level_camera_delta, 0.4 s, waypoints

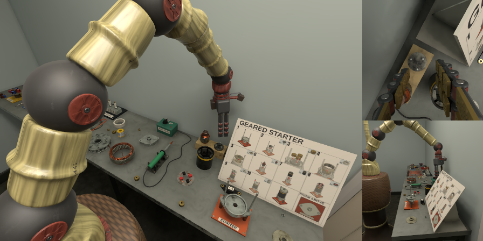R 210 531 650, 16 99 -3, 1 -4 -100, 44. Base. Camera 710, 1 60 80, 100 -2 0

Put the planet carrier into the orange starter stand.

R498508498499500499497 B500500500
